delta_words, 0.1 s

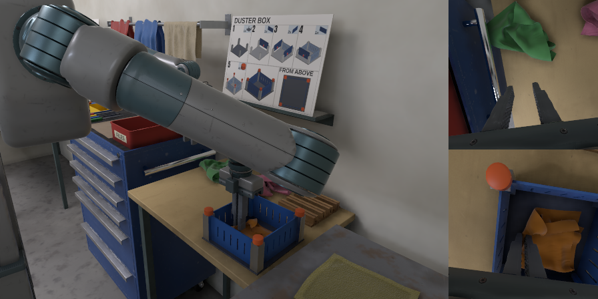R 49 549 823, 0 100 0, 70 0 -72, 6. L -129 416 1197, 0 100 0, 67 0 -74, 38. Base. Camera 1428, 0 36 93, 100 -1 0

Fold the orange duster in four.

R right 0 open 15 B500500500
